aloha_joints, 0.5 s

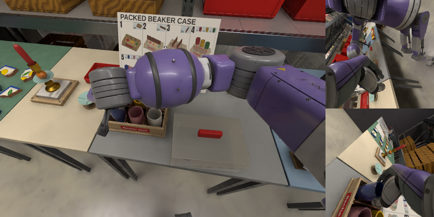R joints 100 14 -89 111 32 -78 36, 474 100 125, 35 -23 -91, 56 83 1, 46, tips 16 15 125, 24 76 125, 6 77 125, -10 43 56. L joints 93 131 -68 129 143 -69 -111, 241 375 258, 38 2 -92, 6 100 5, 13, tips 15 -33 124, 23 -60 125, 6 -61 125, -10 -40 66. Torso joints 426. Base. Head -10 54. Camera 160 -13 498, 58 -10 -81, -17 -98 0
[1.616, 2.293, -1.179, 2.249, 2.502, -1.212, -1.938, 0.13, 0.015, -0.033, 0.124, 0.023, -0.060, 0.125, 0.006, -0.061, 0.125, -0.010, -0.040, 0.066, 1.742, 0.244, -1.554, 1.937, 0.561, -1.358, 0.623, 0.48, 0.016, 0.015, 0.125, 0.024, 0.076, 0.125, 0.006, 0.077, 0.125, -0.010, 0.043, 0.056, 0.426, 0.000, 0.000, 0.000, -0.176, 0.943]

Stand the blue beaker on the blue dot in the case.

[1.615, 2.293, -1.181, 2.250, 2.501, -1.211, -1.938, 0.14, 0.015, -0.033, 0.124, 0.023, -0.060, 0.125, 0.006, -0.061, 0.125, -0.010, -0.041, 0.065, 1.685, 0.244, -1.618, 1.892, 0.477, -1.293, 0.649, 0.32, 0.016, 0.028, 0.123, 0.023, 0.069, 0.124, 0.006, 0.070, 0.124, -0.010, 0.043, 0.056, 0.426, 0.000, 0.000, 0.000, -0.176, 0.943]
